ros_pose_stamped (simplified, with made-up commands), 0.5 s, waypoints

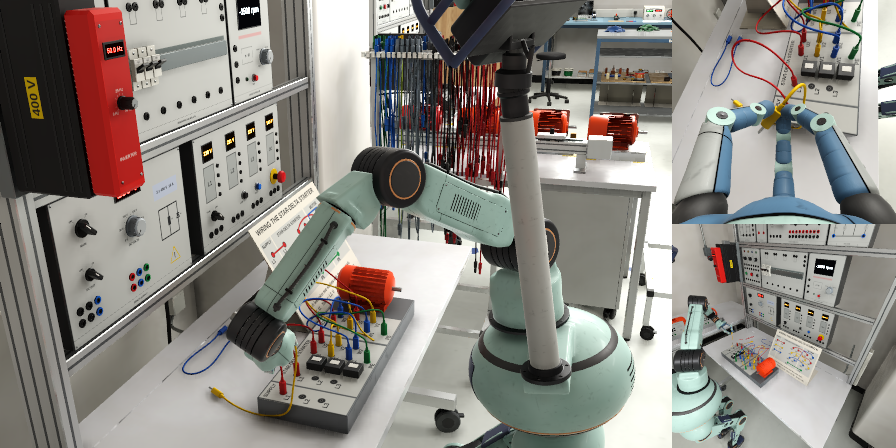R 381 305 178, 24 -74 -63, -85 15 -51, 5, tips 0 -21 145, 5 1 147, -5 2 147. Base. Camera -141 1335 881, 33 -87 -36, -94 -34 -3
pose: {position: {x: 0.3813, y: 0.3045, z: 0.1778}, orientation: {x: 0.502, y: -0.749, z: 0.416, w: 0.116}}
gripper: {position: 0.0052}
thumb: {thumb_x: 0.0000, thumb_y: -0.0209, thumb_z: 0.1454}
index: {index_x: 0.0052, index_y: 0.0008, index_z: 0.1469}
middle: {middle_x: -0.0051, middle_y: 0.0022, middle_z: 0.1470}
base: {forward: 0.0000, left: 0.0000, turn_left: 0.000}

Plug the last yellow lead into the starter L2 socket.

pose: {position: {x: 0.3371, y: 0.2546, z: 0.1562}, orientation: {x: 0.651, y: -0.497, z: 0.506, w: 0.269}}
gripper: {position: 0.0115}
thumb: {thumb_x: 0.0000, thumb_y: -0.0102, thumb_z: 0.1406}
index: {index_x: -0.0138, index_y: -0.0082, index_z: 0.1339}
middle: {middle_x: 0.0127, middle_y: -0.0078, middle_z: 0.1341}
base: {forward: 0.0000, left: -0.0001, turn_left: 0.000}
